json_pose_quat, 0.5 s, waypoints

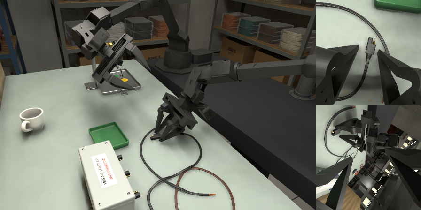R 428 -117 988, -57 68 -46, -75 -21 62, 66. L 398 -45 832, 52 -9 -85, -18 -98 -1, 38. Camera 681 414 1256, -43 -74 -52, -87 49 3
{"right": {"position": [0.428, -0.117, 0.988], "rotation": [0.026, -0.579, 0.627, 0.521], "gripper": 0.066}, "left": {"position": [0.398, -0.045, 0.832], "rotation": [0.019, 0.957, -0.089, 0.275], "gripper": 0.038}}

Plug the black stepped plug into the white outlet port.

{"left": {"position": [0.396, -0.047, 0.832], "rotation": [0.022, 0.956, -0.090, 0.278]}}
